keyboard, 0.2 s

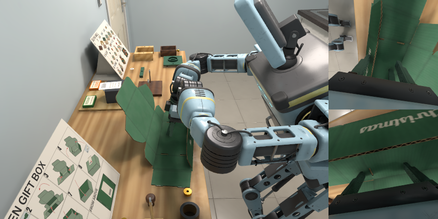R -2 712 941, -27 96 2, -10 0 -100, 109. L 42 662 805, -17 99 3, -98 -17 12, 71. Base. Camera 729, -2 56 83, 100 4 0

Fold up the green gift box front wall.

L> a19 f14 w2 x1
